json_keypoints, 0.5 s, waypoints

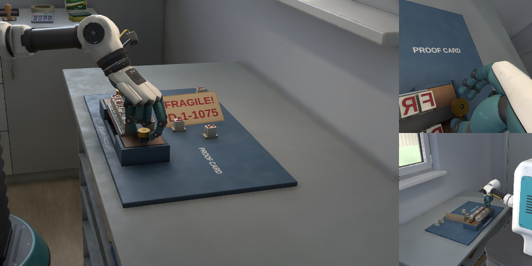R 562 -528 84, -1 0 -100, 80 -60 -1, 36, tips 15 21 124, 24 73 125, 6 73 125, -10 41 66, -22 39 59. Base. Camera 473 -1571 548, 18 89 -41, 98 -18 5
{"arm": {"points": [563.2, -527.5, 203.8, 539.6, -510.9, 83.9, 584.9, -544.5, 83.6], "thumb": [15.2, 21.3, 124.3], "index": [23.8, 72.5, 125.3], "middle": [6.1, 72.8, 125.3], "ring": [-9.8, 40.5, 65.8], "little": [-21.6, 39.3, 59.4]}, "base": [0.0, 0.0, 0.000]}

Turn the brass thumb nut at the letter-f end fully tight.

{"arm": {"points": [564.8, -524.2, 204.6, 538.1, -521.9, 84.3, 594.7, -525.7, 85.0], "thumb": [14.9, 21.3, 123.9], "index": [24.3, 72.3, 125.8], "middle": [5.9, 73.2, 125.6], "ring": [-9.9, 40.8, 65.0], "little": [-21.1, 39.1, 59.4]}, "base": [0.1, 0.0, 0.000]}
